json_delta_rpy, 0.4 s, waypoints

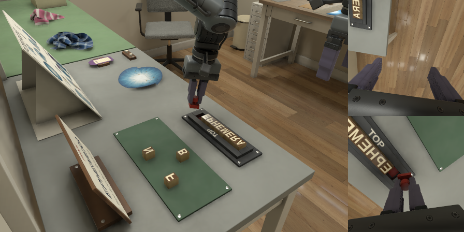R 200 -249 880, -7 -14 -99, -44 -89 15, 16. L 462 -37 1025, 0 0 -100, 0 100 0, 94. Camera 738 -671 1305, -68 44 -58, 55 84 0

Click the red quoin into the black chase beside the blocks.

{"right": {"position": {"x": 7.1, "y": 16.0, "z": -19.9}, "rotation": {"roll": -1.0, "pitch": 0.3, "yaw": 25.1}, "grip": 0.00}, "left": {"position": {"x": -0.1, "y": -0.1, "z": 0.1}}}
